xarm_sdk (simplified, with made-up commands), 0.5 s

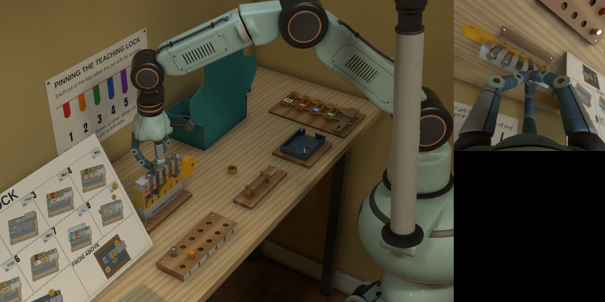R 474 367 151, 0 0 -100, -2 100 0, 5, tips 0 -10 145, 10 5 145, -10 6 145. Base. Camera -421 1337 1101, 47 -67 -57, -82 -58 0
arm.set_servo_cartesian([473.9, 366.7, 150.9, 179.7, -0.1, -179.1])
arm.set_gripper_position(32)
arm.move_thumb(0.0, -9.8, 145.3)
arm.move_index(9.6, 5.3, 145.4)
arm.move_middle(-9.6, 6.0, 145.2)
base.move(0.0, 0.0, 0.0)

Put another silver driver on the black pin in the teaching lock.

arm.set_servo_cartesian([473.4, 366.3, 138.8, 179.7, -0.1, -179.1])
arm.set_gripper_position(105)
arm.move_thumb(0.0, -18.4, 145.8)
arm.move_index(16.3, 9.1, 146.0)
arm.move_middle(-16.5, 9.6, 145.8)
base.move(0.0, -0.2, 0.0)
